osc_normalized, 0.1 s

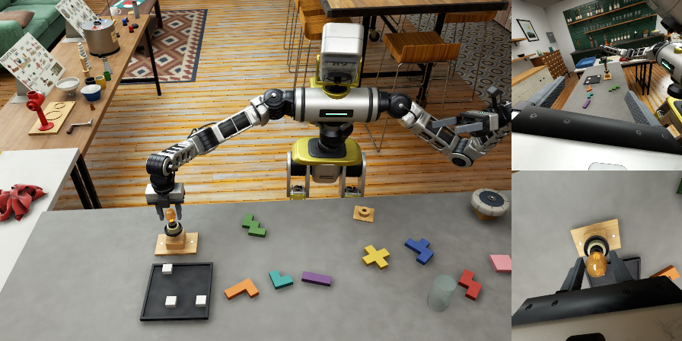R 472 -543 146, 0 0 -100, -9 100 0, 46. L 333 295 405, 24 -97 -7, -88 -19 -43, 110. Base. Camera 1375 -178 1088, -77 -7 -64, -7 100 -3

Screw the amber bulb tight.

[-0.001, 0.006, 0.004, -0.012, 0.005, 0.244, 0.16, 0.000, 0.000, 0.000, 0.000, 0.000, 0.000, -1.00, 0.000, 0.000, 0.000]
